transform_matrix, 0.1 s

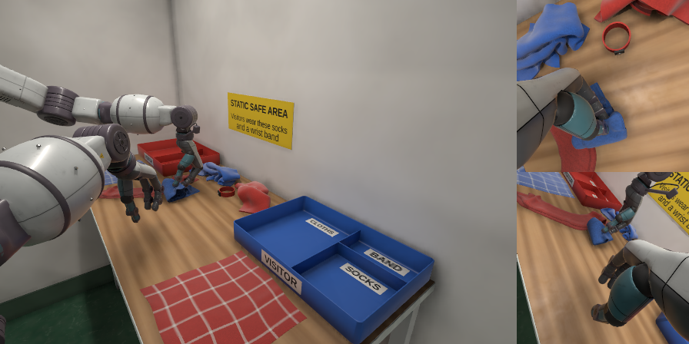R 516 -136 96, 1 0 -100, 75 66 1, 44, tips 21 26 153, 30 90 155, 6 90 154. L 695 78 53, -65 -17 -74, -72 -19 67, 2, tips 17 -47 154, 25 -68 155, 6 -70 152. Base. Camera 382 -884 477, 54 76 -36, 82 -57 1
right matrix: -0.661 0.750 0.010 0.516 0.750 0.661 0.003 -0.136 -0.004 0.010 -1.000 0.096; gripper: 0.044; thumb: 0.021 0.026 0.153; index: 0.030 0.090 0.155; middle: 0.006 0.090 0.154
left matrix: 0.249 -0.719 -0.649 0.695 -0.969 -0.186 -0.166 0.078 -0.001 0.670 -0.743 0.053; gripper: 0.002; thumb: 0.017 -0.047 0.154; index: 0.025 -0.068 0.155; middle: 0.006 -0.070 0.152
base: 0.000 0.000 0.000

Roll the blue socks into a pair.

right matrix: -0.661 0.750 0.010 0.515 0.750 0.661 0.004 -0.136 -0.004 0.010 -1.000 0.096; thumb: 0.022 0.025 0.153; index: 0.030 0.090 0.154
left matrix: 0.228 -0.723 -0.652 0.703 -0.974 -0.171 -0.151 0.080 -0.002 0.669 -0.743 0.050; gripper: 0.000; thumb: 0.025 -0.084 0.138; index: 0.029 -0.046 0.146; middle: 0.007 -0.065 0.150
